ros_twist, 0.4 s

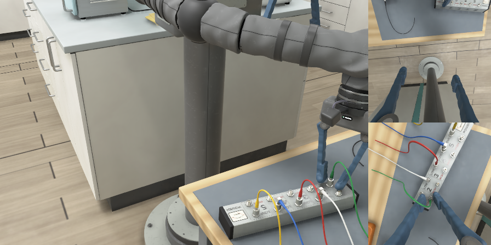R 701 -86 56, 8 -16 -98, -89 -46 0, 20. L 416 2 262, 0 0 -100, -24 -97 0, 124. Camera 1102 -607 546, -77 37 -52, 43 90 -1

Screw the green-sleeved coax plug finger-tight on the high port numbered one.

right_twist: {linear: {x: 0.001, y: 0.002, z: -0.001}, angular: {x: -0.01, y: -0.01, z: 2.04}}
right_gripper: {position: 0.020}
left_twist: {linear: {x: 0.000, y: 0.000, z: 0.000}, angular: {x: 0.00, y: 0.00, z: 0.00}}
left_gripper: {position: 0.124}
